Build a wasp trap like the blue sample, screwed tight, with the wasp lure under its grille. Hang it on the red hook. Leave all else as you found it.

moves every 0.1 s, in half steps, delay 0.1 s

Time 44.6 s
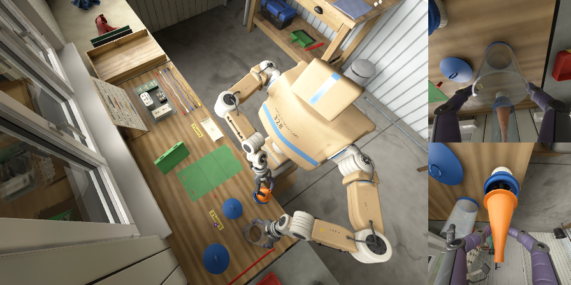C567 R567748291534579449583500555025t500479646i500521646e514680372 L554757244469594486540500408087t500554646i500451647e625677238

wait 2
R500498504
hold
R500498504
R501506506496500502500
R503518508492500505500
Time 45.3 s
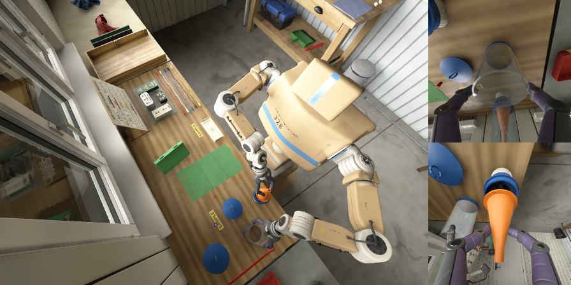C567 R567749291534579449583501555025t500479646i500521646e514680372 L554757244469594486540500408087t500554646i500451647e625677238

R505524508491500507500
R505522508493498507500
R505516508
R505508506498500500500
R505502506
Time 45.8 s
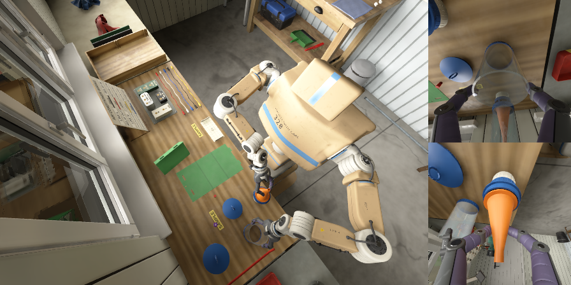C567 R568755293531577445583507556025t500479646i500521646e513684373 L554757244469594486540500408087t500554646i500451647e625677238

R505500506
R502500504502500496500
R498500500505500491500
R494504499505500491500
R494508499505500493500
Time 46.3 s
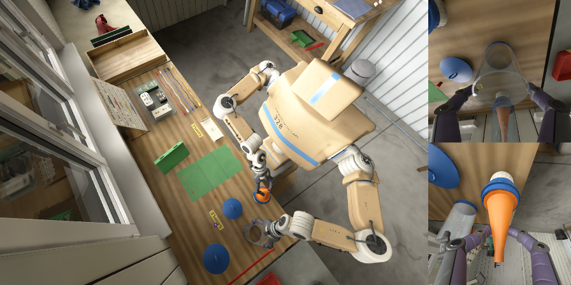C567 R568756292534577446583503556025t500479646i500521646e512686373 L554757244469594486540500408087t500554646i500451647e625677238

R496510500
R500510502
R500506504
hold
hold
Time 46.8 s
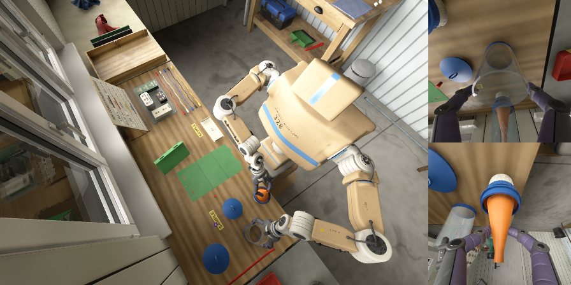C567 R567758292535577447583500556025t500479646i500521646e512688373 L554757244469594486540500408087t500554646i500451647e625677238

hold
R500498502t500506498i500491497 Lt500485500i500523499
R500496502t500501500i500499500 L500496502t500481499i500527497
Rt500498500i500502500 L500490502i500528497
Rt500496500i500504500 L500478504500502500500t500481499
R500494504t500490500i500509500 L503456510500510500500
R500486504t500490500i500510500 L506434517500522500500
R502468504t500493500i500507500 L511416525500538500500
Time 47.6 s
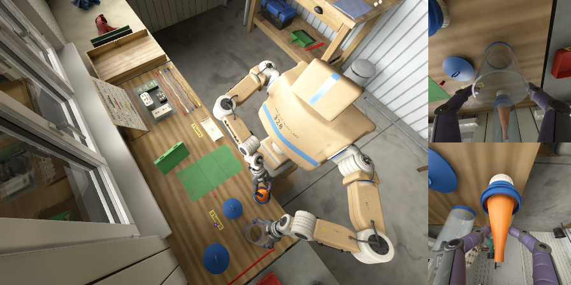C567 R567758292535577447583500556034t500475646i500525646e512688373 L554753244468594487537500407086t500554646i500451647e626675238

R502452504t500498500i500503500e500466502 L513406531500552500500e529448509
R500438504500502500500e500456504 L512398535500560500500e528438515
R495432509502508500500t500494500i500506500e501454508 L512394537500562500500e522438520
R482448524506522501500t500482500i500518500e497456512 L512398537500562500500e515436527
R466466540511540505500t500479500i500521500 L512398541500564500500e507436529
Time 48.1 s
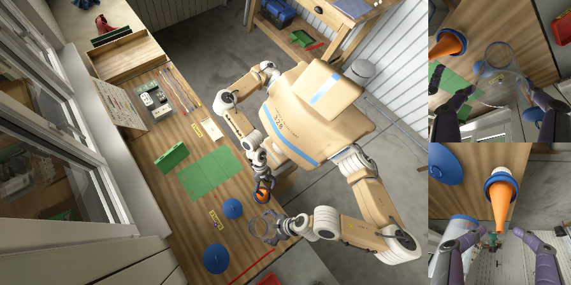C567 R567745293534578447584500554049t500467646i500532646e512678374 L557728252465594503491500400086t500554646i500451647e634661241

R451488555515558507500 L516414553500564498500e501442532
R439504567521572506500 L521434564500564498500e499452528
R435512569523576504500 L524462580500564500500e496472519
R438512565522572502500 L528480594500564500500e493484513
R453510551516554500500 L530492595500560500500e489490509
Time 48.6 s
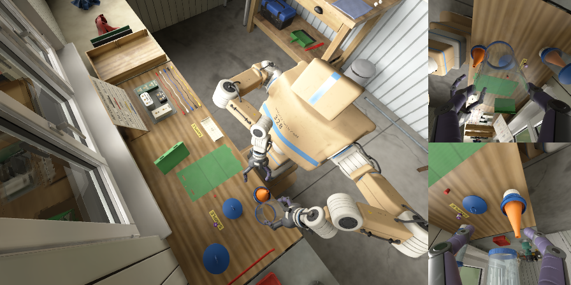C567 R552743307502586450600499502090t500447646i500553646e513667377 L562708268473594521436499423086t500554646i500451647e636647248

R469508535512536499500 L527496590500554500500e485490508
R486502518506518499500 L519498568502540498500e483494506
L515498545502526498500e486498505
L508498523502512500500e492500503
hold
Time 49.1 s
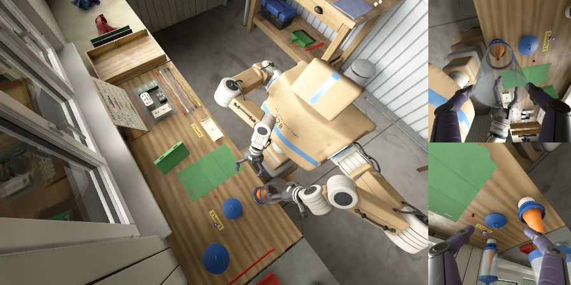C567 R544745315489590459596500473090t500446646i500553646e515665376 L569708288485594530410500457086t500554646i500451647e634645251

L500498504
R500500504 L500498504500500500500
hold
hold
L498498504
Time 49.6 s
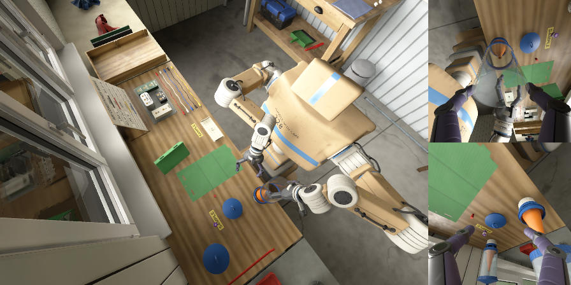C567 R544745315489590459596500473090t500446646i500553646e515665376 L569708289486594531409500459086t500554646i500451647e634645251

L497496506
L499496506
hold
hold
L497510512
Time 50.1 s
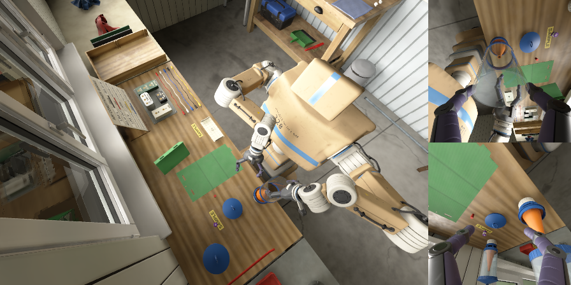C567 R544745315489590459596500473090t500446646i500553646e515665376 L569708289486594531409500459086t500554646i500451647e633645251

L494524519
L496544517
L499562508
L502570504
L502570504498500502500
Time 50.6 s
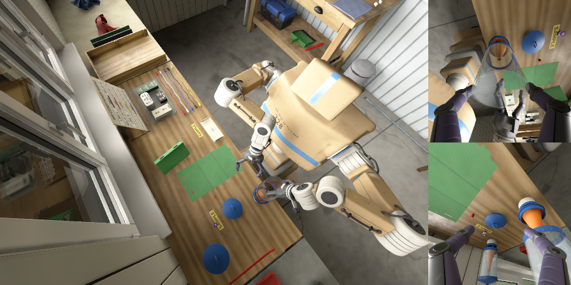C567 R544745315489590459596500473090t500446646i500553646e515665376 L567720291486594531409500459086t500554646i500451647e630649248

L509564505496500504500
L513550509497500508500e503522488
L517538510497500510500
L517526510497500510500
L511516507
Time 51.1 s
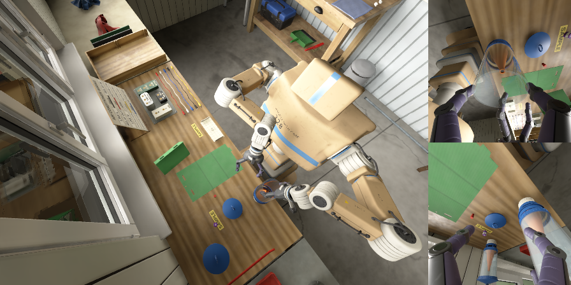C567 R544745315489590459596500473090t500446646i500553646e515665376 L570735293480594529409493459086t500554646i500451647e629656244

L502508504498500500500
L496502500
L494500501
L492498499502500498500
L490498497503500494500
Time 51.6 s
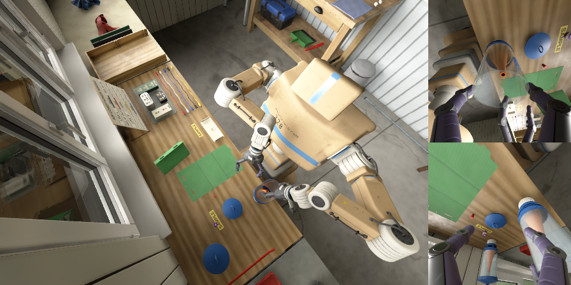C567 R544745315489590459596500473090t500446646i500553646e515665376 L570737293479594528409492459086t500554646i500451647e629658243

L488502497503500492500
L488504499503500492500
L494504501
L500504502500500498500
hold
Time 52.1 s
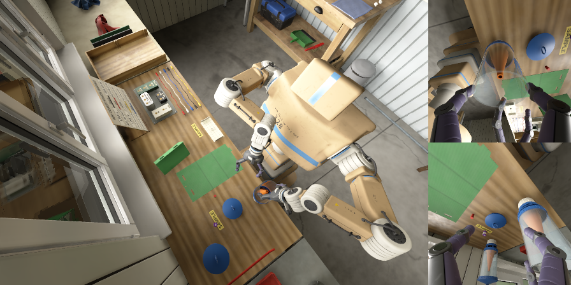C567 R544745315489590459596500473090t500446646i500553646e515665376 L567738291485594531409499459086t500554646i500451646e625659244

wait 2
Lt500490501i500515500
Lt500501500i500500501
Lt500502500i500498500
L500498504t500504500i500496500
L500494504t500509500i500489500
L500488504t500510500i500488500
L500472502t500505500i500491500
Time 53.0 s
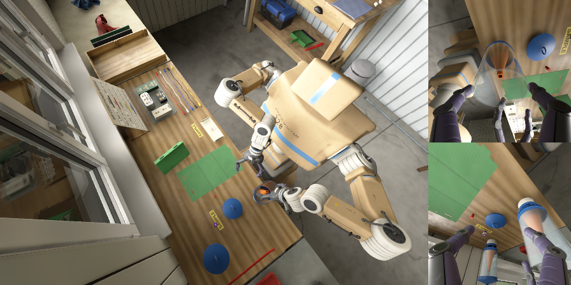C567 R544745315489590459596500473090t500446646i500553646e515665376 L567738291486594531409499459101t500561646i500443647e624659244

L496454500498496500500
L479444494494486497500t500510500i500488500
L456442486489474493500t500510500
L433454479483458488500e437452555
L419468472478444482500e411454576
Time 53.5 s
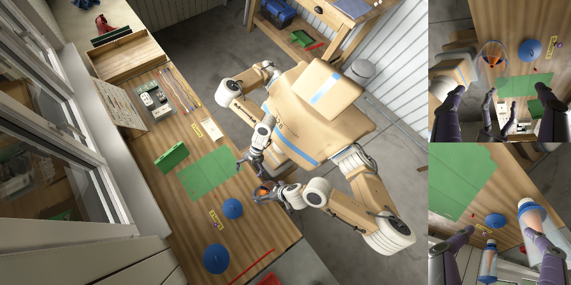C567 R544745315488590459596500473090t500446646i500553646e515665376 L560726288485596523416500446126t500574646i500427647e623652248

L417486472476438478500
L425504476478438478500
L440534480484452482500
L452564481489468487500
L462590484493484495500
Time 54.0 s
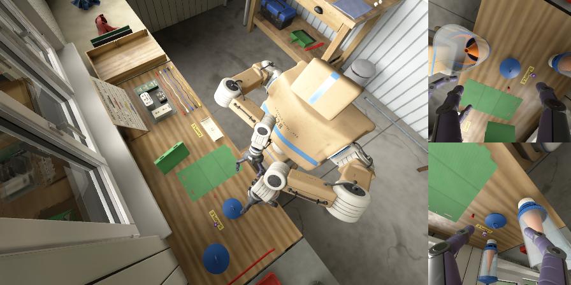C567 R544745315489590459596500473090t500446646i500553646e515665376 L541729281499600502452501412126t500574646i500426647e597647269

R500498500 L468606485498496500500
R491504493 L471612487
R478512486 L471614489
R459522476 L473610489
R449528469 L475602489
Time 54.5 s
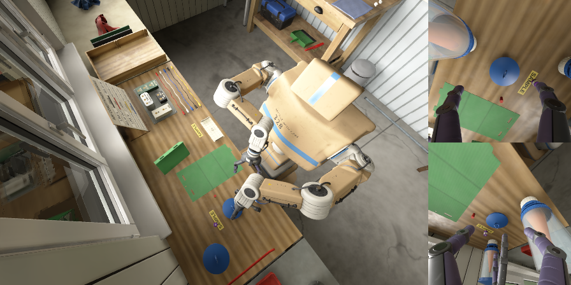C567 R540748312489591459596500473090t500446646i500553646e514667376 L531758277501600500456501410126t500574646i500426647e584665272

R457524472 L481576492
R470516481 L489550495
R487506493 L498522498
hold
R502496502
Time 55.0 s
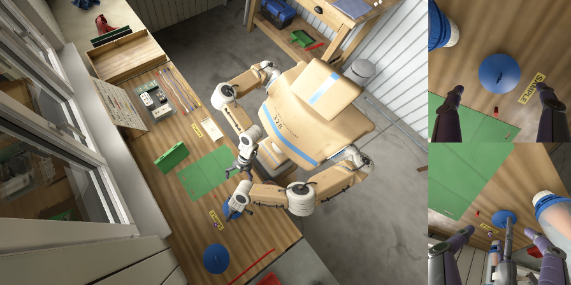C567 R532753307489591459596500473090t500446646i500553646e511673377 L527773275500600500456500410126t500574646i500426647e578679275

hold
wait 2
L504498502
R504496502 L506498499
hold
R502498502
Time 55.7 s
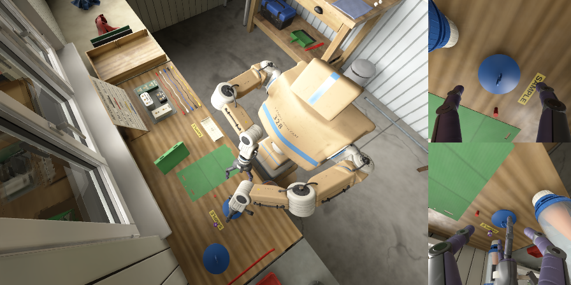C567 R532753306489590459596500473090t500446646i500553646e511672377 L527773274500600500456500410126t500574646i500426647e578679274

hold
hold
L502504504
L502514504
L504526504
L504532504
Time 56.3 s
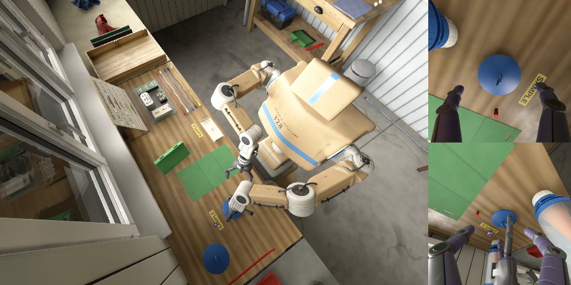C567 R532753306489590459596500473090t500446646i500553646e511673377 L527775275500600500456500410126t500574646i500426647e578680274

L502536502
L502536502
L502536502e495546509
L502534502t500495500i500505500
L504524502t500494500
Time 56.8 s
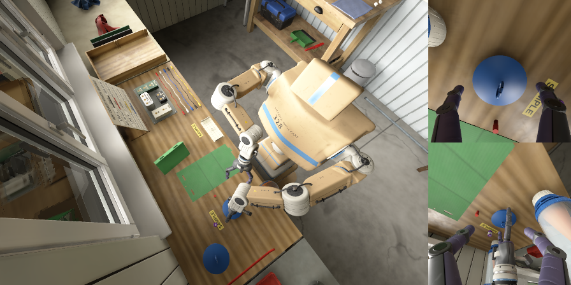C567 R532753307489590459596500473090t500446646i500553646e511673377 L527785275500600500456500410126t500574646i500426647e577689275

L504512502
L502504502t500496500i500503499
Lt500497500i500504499
Lt500497500i500504500
Lt500497500i500505500
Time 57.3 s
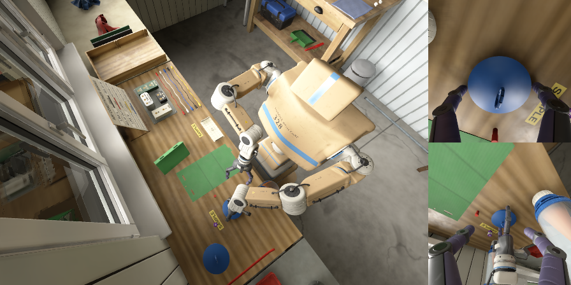C567 R532753306489590459596500473090t500446646i500553646e511673377 L527789275500600500456500410115t500566646i500434647e577693276

Lt500497500i500505500
Lt500497500i500505500
Lt500497500i500505500
Lt500498501i500506501
L504496502t500491502i500516502
R501498514 L504488502t500483503i500526502
R503498530 L504476504t500482502i500527501
R506496554 L505452506t500480501i500528500
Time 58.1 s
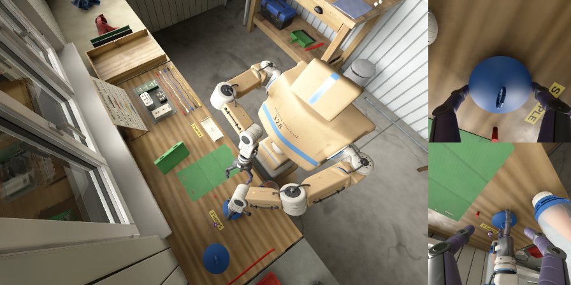C567 R532753308489590459596500473090t500446646i500553646e511673378 L528788275500600500456500410105t500563647i500441647e577692276

R506496576 L507430505t500480501
R505498584e472490543 L509410509
R504500582 L513396511
R505498564 L513390511
R504498540 L513388511
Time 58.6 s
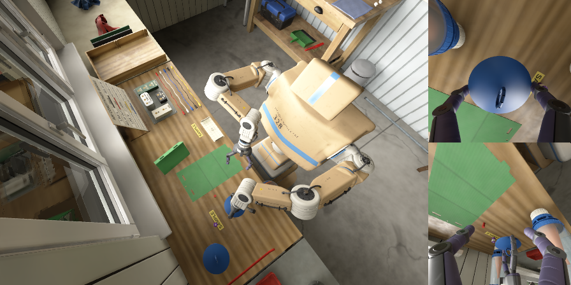C567 R533753328488590458596500473090t500446646i500553646e504670387 L529766276499600500456499410104t500562646i500441647e580678272

R504498518 L513386511e516426514
R503498506 L515388512e518422522
L522394520e523424524
L531406529e528430521
L542416540e536432516
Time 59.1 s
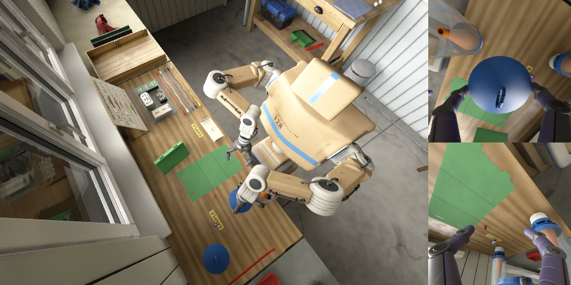C567 R533753331489590459596500473090t500446646i500553646e503670390 L533736281499600500456499410104t500562646i500441647e587657274

L549434545e535446510
L542452538e527464507
L529470527e517478506
L514486515e505488508
hold
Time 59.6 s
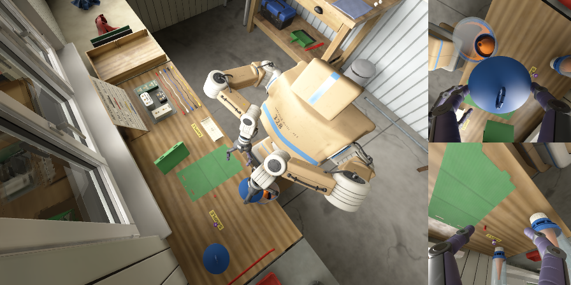C567 R533753331489590459596500473090t500446646i500553646e503670390 L543723290499600500456499410104t500562646i500441647e596643276

hold
hold
L504498502
B494506500
B484516500
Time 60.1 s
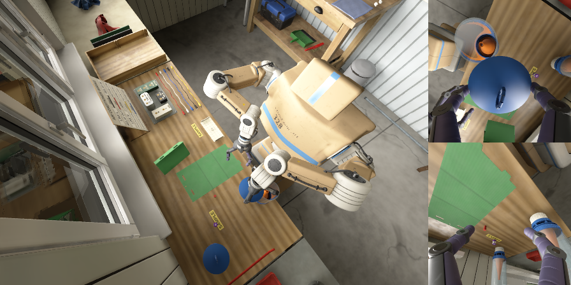C567 R533753331489590459596500473090t500446646i500553646e503670390 L543723290500600500456500410104t500562646i500441647e596642276

B474525500
B467532500
B465534499
B467532499
B474525500
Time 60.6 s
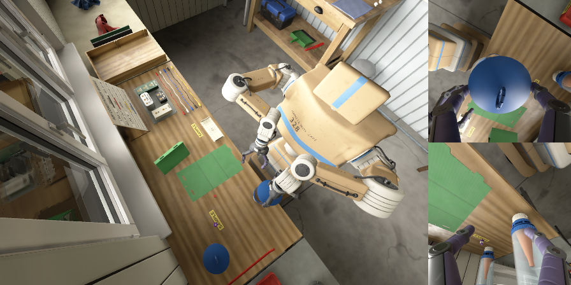C567 R556752327488590459596500473090t500446646i500553646e522669386 L565723286500600500456500410104t500562646i500441647e616642272

B483516500
hold
hold
hold
hold
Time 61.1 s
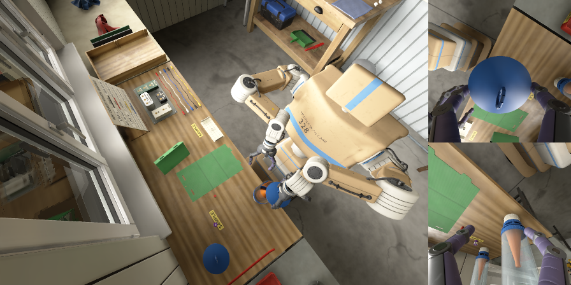C567 R562753326489591459596500472090t500446646i500553646e532670385 L572723285500600500456500410104t500562646i500441647e625642271

hold
hold
hold
hold
R503510492494496503500 L502498500500486500500
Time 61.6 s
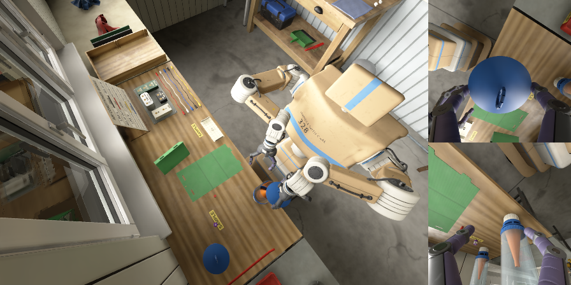C567 R563753326488590459596500473090t500446646i500553646e533670385 L572723284500600500456500410104t500562646i500441647e626642271

R508526479484490504500 L502500500500470500500
R512550459472480505500 L500502498500446500500e494506501
R512568444464474506500 L500504496500426500500
R514576440460472506500 L499504494500414500500e496502502
R510572445460474504500 L499504494498412500500
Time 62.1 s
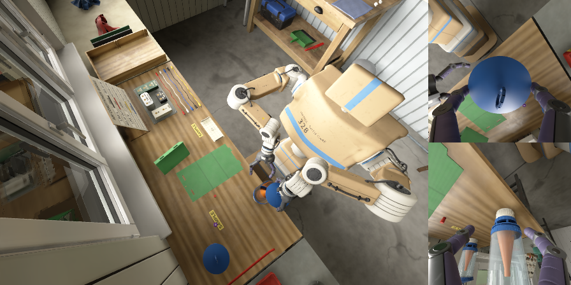C567 R566765315494579439599499489090t500446646i500553646e529686387 L572724283500600500501500400104t500562646i500441647e625644270

R504554459466480504500 L500502496498410500500e492508499
R499534474476488502500 L500504496500408500500e494508499
R501516486486494501500 L501506494500406500500e494508499
R502504496 L501506492500406500500e494508499
L499504492500404500500e494508499
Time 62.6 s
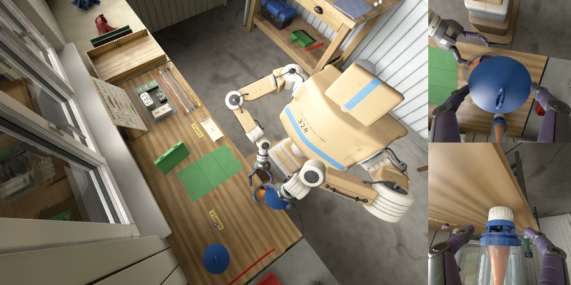C567 R566776306501565424600500502090t500446646i500553646e527711399 L571726282500600500577499436104t500562646i500441647e624645269

R502496500498498500500 L499504492500404500500e494508499
L499504494500410500500e494510497
L500504496500418502500e496506498
L502504496498436502500
L502500498500456500500
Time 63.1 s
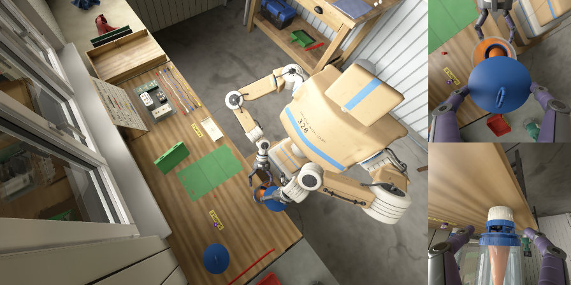C567 R566776306502564423600500503090t500446646i500553646e527712400 L570728280500600500599500514104t500562646i500441647e624646268

L502498500500478500500
hold
R502498502
L502498502500500500500
hold
R502498500
R502502496
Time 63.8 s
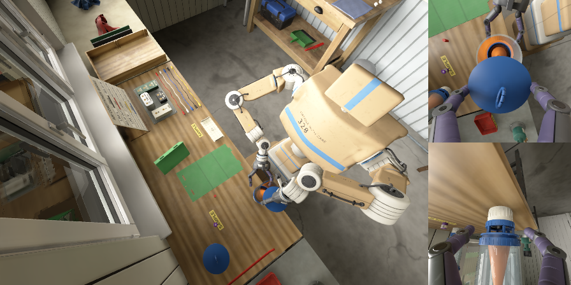C567 R566776306502564423600500503090t500446646i500553646e527712400 L570728279500600500596500529104t500562646i500441647e623647268

R503508488
R504516477
R505522469500502500500e515512470
R505526467e517512466
R503526468t500504500i500496500
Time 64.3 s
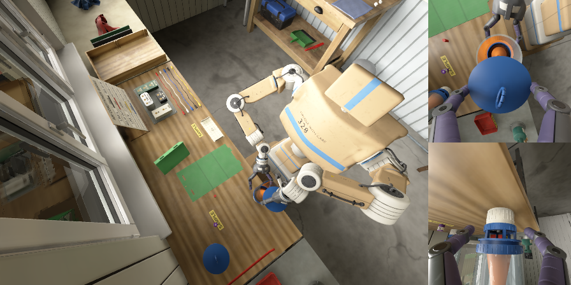C567 R567780301502564423600500502090t500446646i500553646e530714396 L570728279500600500596500528104t500562646i500441647e623647268

R503524470t500507500i500493500
R503520472t500505500i500496500
R502516480t500503500i500494500
R501508488i500495500
R502504496t500501500i500495500
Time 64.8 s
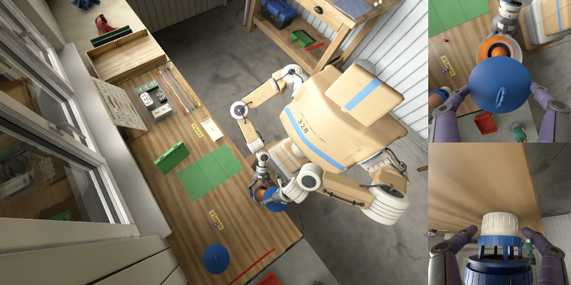C567 R567787293501564423600500502079t500452646i500548646e534718389 L570728279500600500596500528104t500562646i500441647e623647268

Rt500502500i500495500
Rt500503500i500495500
Rt500503500i500495500
Rt500504500i500495500
Rt500505500i500495500
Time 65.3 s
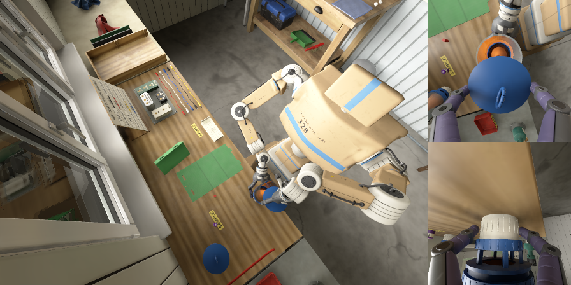C567 R567788292501564423600500502069t500455646i500540646e535719388 L570728279500600500596500528104t500562646i500441647e623647268

Rt500505500i500501500
Rt500505500i500501500
Rt500505500i500492499 L502498504500498500500
Rt500510499i500480497 L499498514500490500500
Rt500516497i500471493 L495500529500480500500
Ri500473494 L490502543502468500500
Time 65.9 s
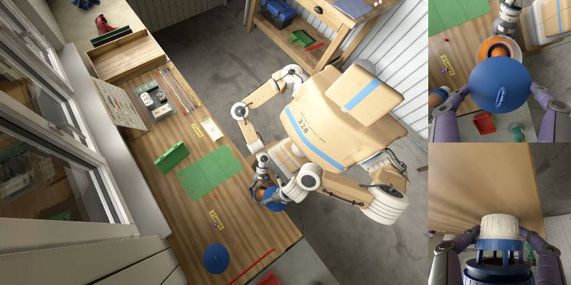C567 R567788292501564423600500502062t500460646i500538646e535719388 L570728280500600500595500532104t500562646i500441647e623647268

Rt500518497i500473494 L487506550502462498500
L486510538505470493500
L488512521507482489500
L495514509507492491500
L500512502504498496500
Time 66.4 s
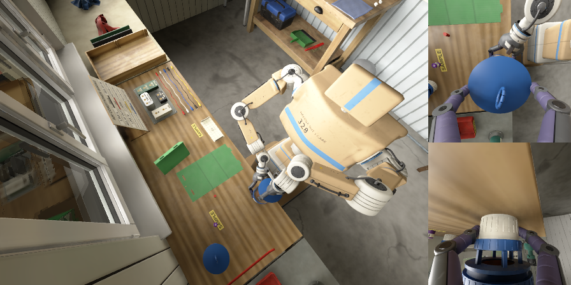C567 R567788292501564423600500502060t500460646i500537646e535719388 L566731290505600504583494555104t500562646i500441647e616652275

L504506502
L508502503
L508500503498500502500
L506500503496500504500
L506502503495500507500
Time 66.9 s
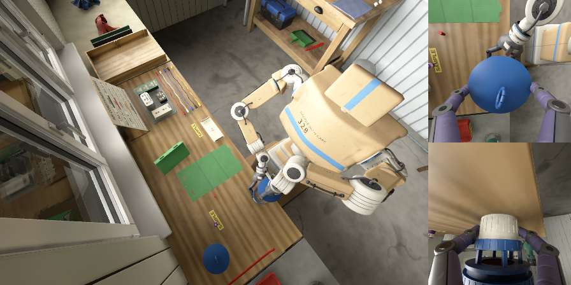C567 R567788292501564423600500502060t500460646i500537646e535719388 L566733290507600505583492556104t500562646i500441647e615653274

L506502501495500511500
L504502502
L502502502498500502500
hold
hold
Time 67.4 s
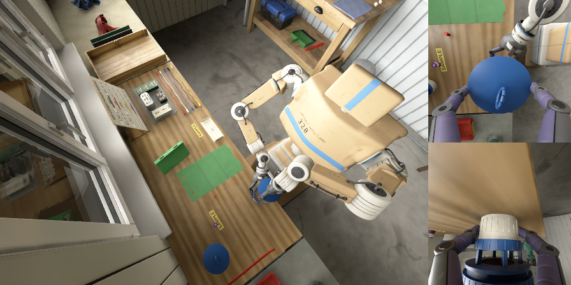C567 R567788292501564423600500502060t500460646i500537646e535719388 L567734291501600502583499556104t500562646i500441647e617653271

hold
L502500500500528500500e501494506
L502500500500558500500t500482501
L502500502500582500500
L502500502500598500500
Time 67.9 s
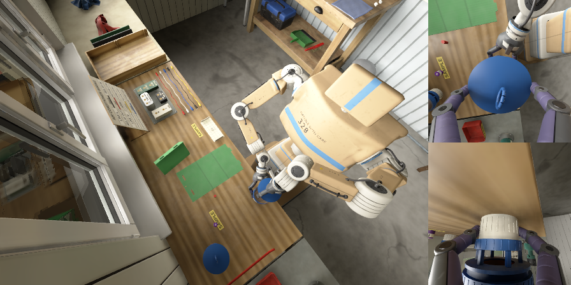C567 R567788292501564423600500502060t500460646i500537646e535718388 L567734290501600501593499538104t500562646i500441647e617652273

L502500502500604500500e502482520
L502500502500608500500
L502500502500608500500
L502500502500608500500
L502500502500608500500e504482524
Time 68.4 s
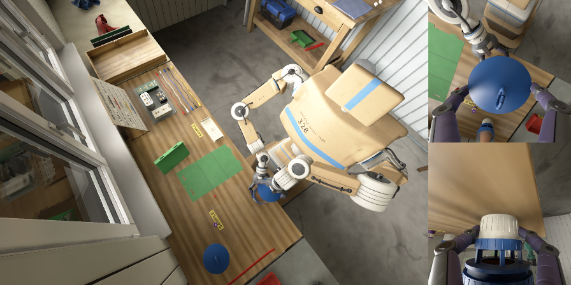C567 R567788292501564423600500502060t500460646i500537646e535718388 L566734291501600500584499445104t500562646i500441647e618647277

L504500502500608500500
L504500502500608500500
L504500502500606500500e499496510
L504500502500608500500e496502502
L504500502500608500500e496504498
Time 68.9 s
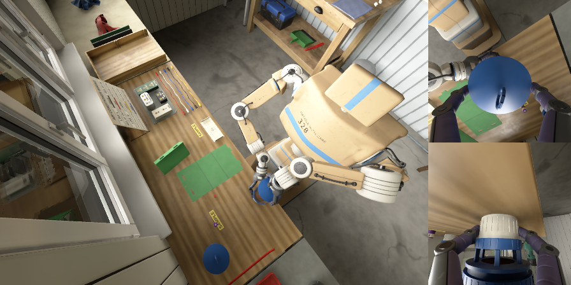C567 R567788292501564423600500502060t500460646i500537647e535719388 L566734291500600499498499400104t500562646i500441647e620642281

L504500502500608500500
L504502502498608500500e498502498
L504500502500608500500t500483502i500527501e497506492
L504500500500606500500
L504502500500608500500e500504496
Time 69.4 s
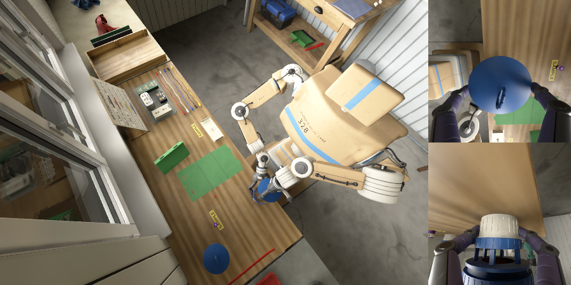C567 R567788292501564423600500502060t500460646i500537647e535718388 L567735291499600499414499450104t500562646i500441647e621642280

L504500500500608500500e497508490
L504500500500608500500
L504502500500608500500e498504496
L502500500500606500500e495510492
L502500500500606500500e495508494
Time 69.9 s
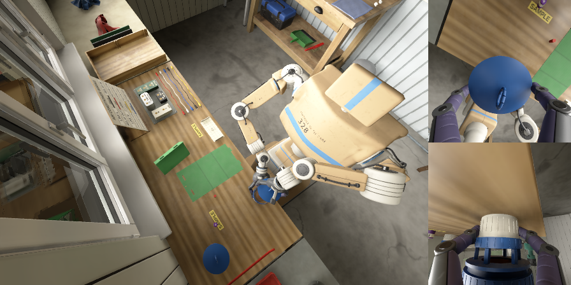C567 R567788293501564423600500502060t500460646i500537647e535718388 L567735291498600500412498548104t500563646i500442647e621642279

L502502500500606500500e496506496
L502502500500606500500e494508497
L502500500500606500500
L502500500500608500500e494506505
L502502500500608500500
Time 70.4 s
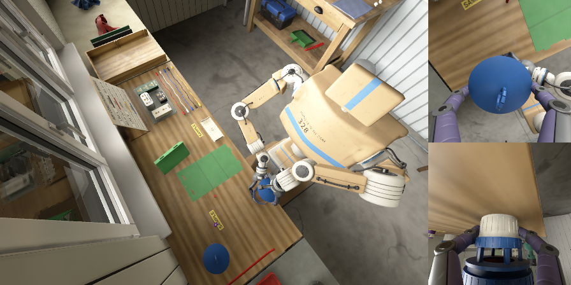C567 R567788292501564423600500501060t500460646i500537647e535718388 L567735291499600502493498600104t500563646i500441647e621642279

L500502500500604500500
L502500500500588500500
L502500500500568500500
L502500502500538500500
L502500502500512500500
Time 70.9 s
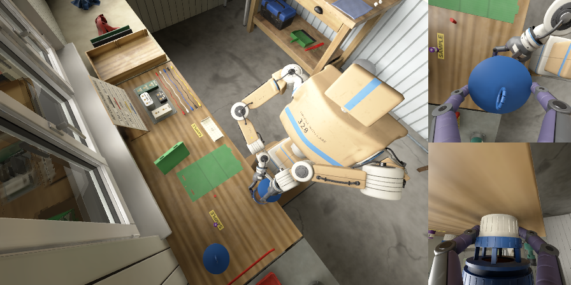C567 R567788293501564423600500501060t500460646i500537647e535719388 L567735290501600501572499569104t500562646i500441647e621640282

hold
hold
Lt500486502i500520502
L502498502500496500500t500495501i500507501
L502496502498474500500t500501500i500499500
L502494504496446502500t500503500i500497500
